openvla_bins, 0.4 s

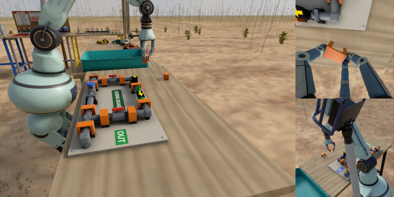R -6 -253 1025, 1 90 44, 22 -43 88, 29, tips 0 -56 146, 5 4 147, -5 4 147. Base. Camera 1197, -1 -90 -43

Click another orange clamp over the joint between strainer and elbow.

110 150 89 129 224 174 87 128 128 128 128 128 128 128 128 128 128 128 128
